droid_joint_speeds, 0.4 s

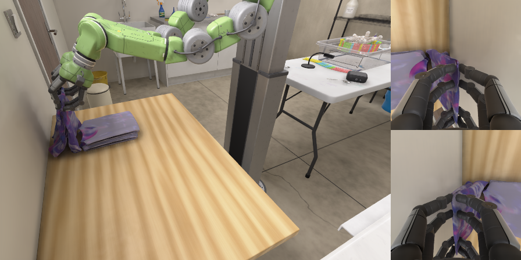R joints -14 23 17 69 147 86 -12, 721 -76 189, 60 1 -80, -80 0 -60, 1, tips 18 -11 145, 18 7 142, -18 7 143, -18 -11 145. L joints -17 17 36 51 12 -81 -138, 719 47 189, 60 1 -80, 80 0 60, 1, tips 18 10 145, 18 -7 143, -18 -8 143, -18 11 145. Torso joints 801. Base. Camera 601 787 518, -36 -74 -57, -90 43 1

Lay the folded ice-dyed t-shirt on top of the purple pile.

[-0.04, -0.24, 0.07, 0.24, -0.05, 0.01, 0.02, 1.00, 0.000, 0.000, 0.000, 0.000, 0.000, 0.000, 0.000, 0.000, 0.000, 0.000, 0.000, 0.000, -0.04, -0.27, 0.11, 0.23, -0.03, -0.01, 0.04, 1.00, 0.000, 0.000, 0.000, 0.000, 0.000, 0.000, 0.000, 0.000, 0.000, 0.000, 0.000, 0.000, 0.000, 0.000, 0.000, 0.000]
